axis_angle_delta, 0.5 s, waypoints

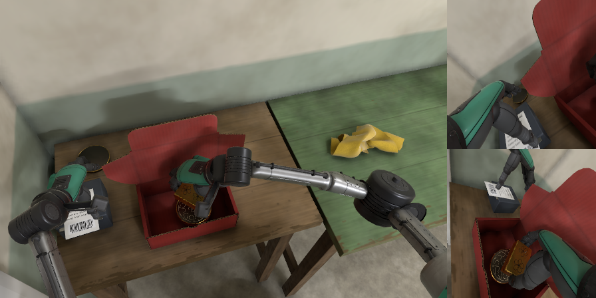R 621 -83 105, 0 -1 -100, 95 31 0, 70, tips 15 5 124, 24 90 125, 6 90 125, -10 43 56, -22 41 51. L 765 93 136, 8 -25 -96, -84 51 -20, 96, tips 15 12 123, 21 -106 124, 4 -106 125, -13 -107 122, -28 -104 102. Base. Camera 307 136 851, 40 -40 -82, -67 -74 4

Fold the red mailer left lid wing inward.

right position: 0.1 -0.1 -5.1; rotation: 0.93 -0.37 -0.05 0.5; gripper: 5.5; thumb: 0.1 2.2 -0.1; index: -0.1 -1.0 0.0; middle: 0.0 -1.1 -0.1; ring: 0.0 0.0 0.0; little: 0.0 0.0 0.0
left position: 0.0 0.0 0.0
base: 0.0 0.0 0.0
